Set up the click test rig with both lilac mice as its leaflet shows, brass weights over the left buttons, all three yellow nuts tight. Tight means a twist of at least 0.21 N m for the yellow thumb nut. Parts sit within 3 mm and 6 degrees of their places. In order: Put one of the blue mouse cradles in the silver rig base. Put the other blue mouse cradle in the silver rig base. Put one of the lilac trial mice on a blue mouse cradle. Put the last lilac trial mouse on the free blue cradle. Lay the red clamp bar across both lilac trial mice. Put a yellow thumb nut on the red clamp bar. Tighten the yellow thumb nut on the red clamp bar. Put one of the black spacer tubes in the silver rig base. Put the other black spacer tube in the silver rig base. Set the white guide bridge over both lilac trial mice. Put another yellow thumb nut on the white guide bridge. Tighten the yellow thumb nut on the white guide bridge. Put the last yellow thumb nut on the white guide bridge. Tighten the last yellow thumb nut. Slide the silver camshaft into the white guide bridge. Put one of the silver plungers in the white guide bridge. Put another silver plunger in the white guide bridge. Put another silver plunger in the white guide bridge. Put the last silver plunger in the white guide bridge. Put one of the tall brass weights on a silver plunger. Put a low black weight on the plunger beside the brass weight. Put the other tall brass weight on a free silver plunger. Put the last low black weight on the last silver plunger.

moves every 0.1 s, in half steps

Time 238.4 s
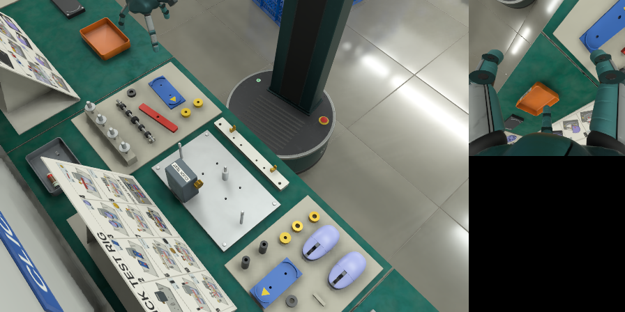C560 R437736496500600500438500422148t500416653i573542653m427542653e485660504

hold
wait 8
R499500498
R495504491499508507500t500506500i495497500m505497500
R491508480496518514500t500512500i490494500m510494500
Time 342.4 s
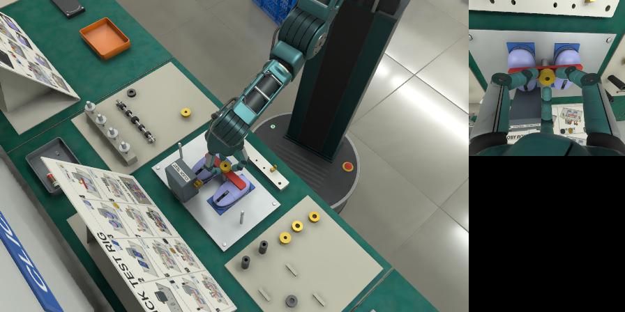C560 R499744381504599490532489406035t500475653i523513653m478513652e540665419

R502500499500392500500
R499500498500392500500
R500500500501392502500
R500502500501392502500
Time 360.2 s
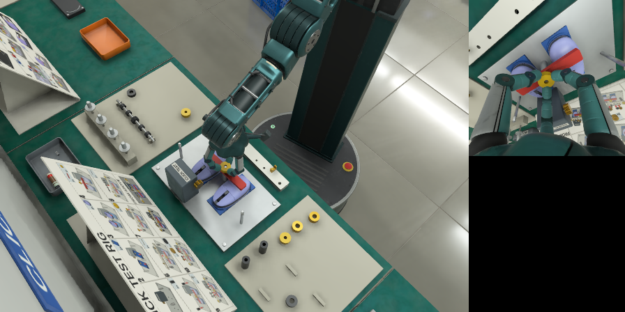C560 R499746380495599491454489412021t500481651i515509651m482510652e534659415

R497498503499608498500
R497498503499608498500i469484477m535481474
R497498503499608498500i469484477m535481474
R499498503497608499500i469484477m535481474
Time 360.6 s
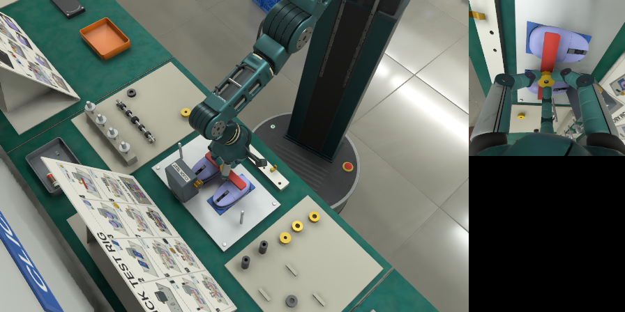C560 R499746380490599498405489472021t500481651i515509651m482510652e531660419

R500498504497608499500i469484477m535481474
R500498504497610499500i469484478m535482474
R500498504498610501500i469484477m535482474
R500498504498608501500i469484477m535482474
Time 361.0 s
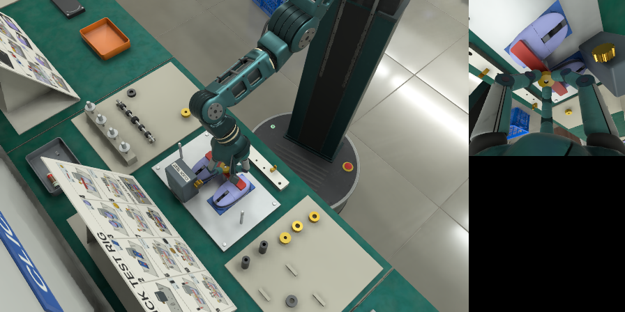C560 R499746380491599506414489550021t500481651i515509651m482510652e536668428

R500498504498608501500i469484477m535482474
R502498506498608501500i469484477m536482473
R502498506496606502500i469484477m536482473
R503498503496590502500i469484477m536482473
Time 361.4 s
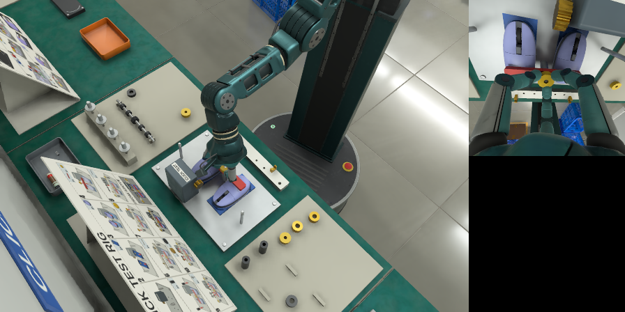C560 R498746380498599511476489596021t500481651i515509651m482510652e544675435

R503498503498570501500i469484477m536482473
R503498503498550501500i469485477m536482473
R505498502498532501500i469485478m536482474
R504498500500518500500i469485478m536482474
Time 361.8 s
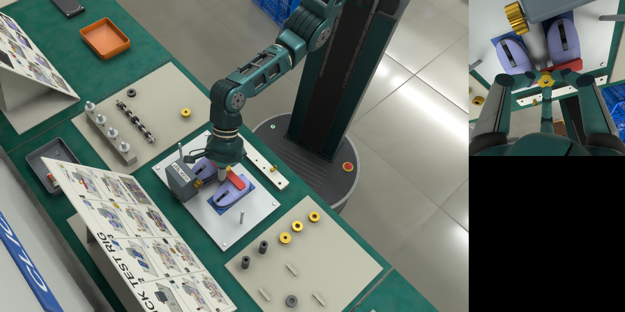C560 R498746381501599510513490599021t500481651i515509651m482510652e548677437

Ri469485478m536483474
Ri469485477m536483473
Ri469485477m536483473
Rt500521489i474488483m530486480
Rt500508497i489495495m513494494
Rt500499500i500500501m500500501
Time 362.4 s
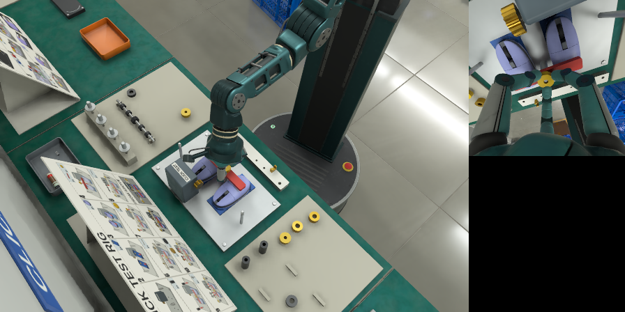C560 R498746381502599510515489598022t500480651i516509651m482510652e548677437

Rt500499500i501500500m499500500
Rt500499499i501500499m498501500
R502500499t500499499i501500498m498501499
Rt500498500i501501499m497502500
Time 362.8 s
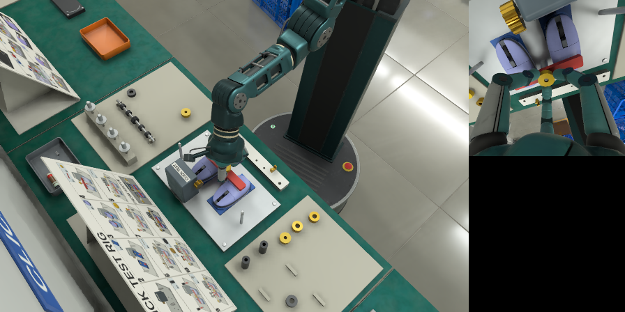C560 R499746381502599510516489598028t500477651i519511652m480511652e548677437

Rt500498500
Rt500499500
Rt500501500
R500498500
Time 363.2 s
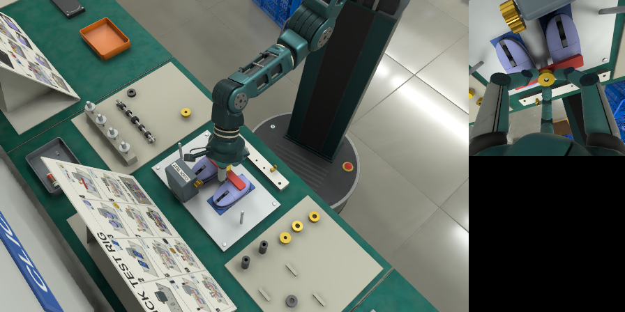C560 R499746381502599510516490598031t500476651i520511651m478513652e548677437

R500486500
R504472498
R524466490498500501500i501500500
R548470479498498501500t500498501i502501501
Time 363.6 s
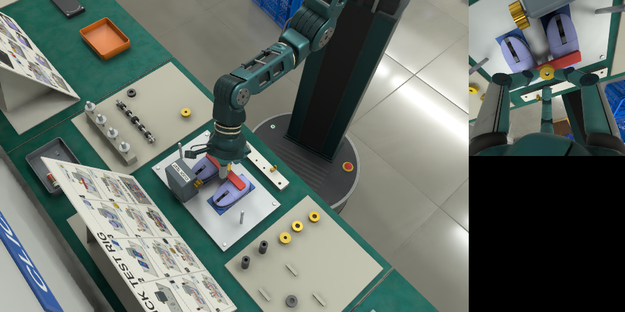C560 R501741380502600509516490598031t500477651i520511651m478513652e550678438

R569484468496496502500i503502501
R582498462494494501500t500498501
R585506461494494501500t500498500m499501500
R585508461494494501500
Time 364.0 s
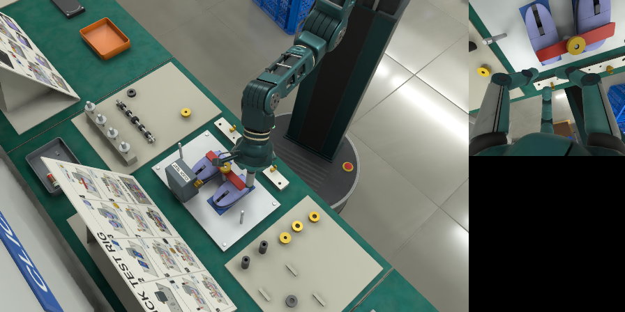C560 R518739372500600506513494599034t500475652i522513652m478513652e558680440

R585510461493494499500
R584510461493496499500
R576510465494496501500
R565508469496496500500
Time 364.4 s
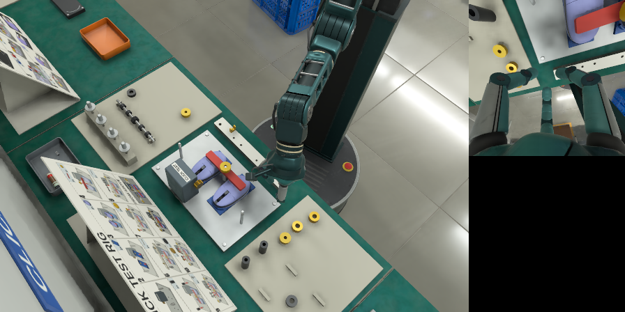C560 R535741363499600501509499600036t500474652i522513652m477513652e564681440

R547504477497498499500
R530502485
R515502494
hold
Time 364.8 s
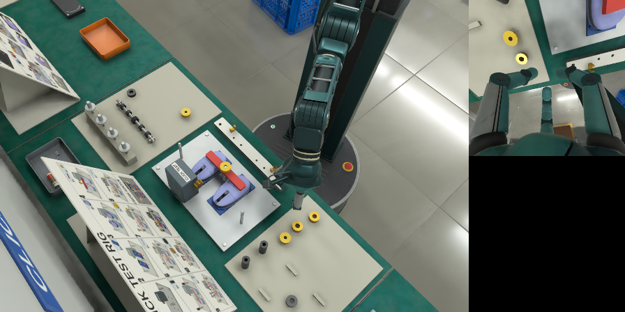C560 R543742360500600500508500600036t500474652i522513652m477513652e566681440

R500500500
hold
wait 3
R499498498
hold
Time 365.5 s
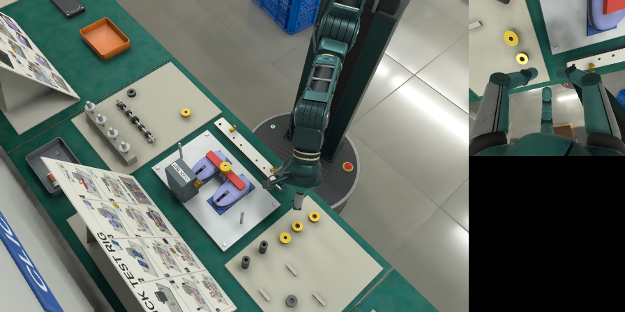C560 R543742360500600500508500600036t500474652i522513652m477513652e566681439

hold
hold
B503500500
B514500500
B529500500
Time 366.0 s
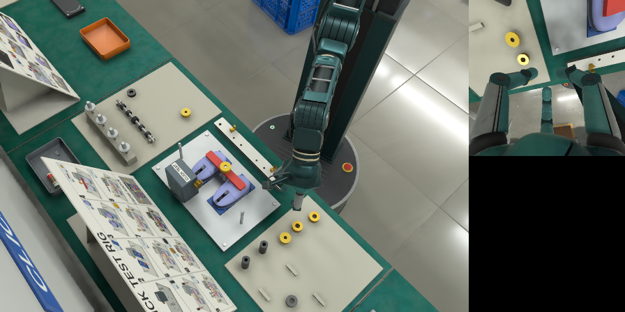C560 R542742358500600500508500600036t500474652i522513652m477513652e565681437

B542500500
B551500500
B555500500
B551500499
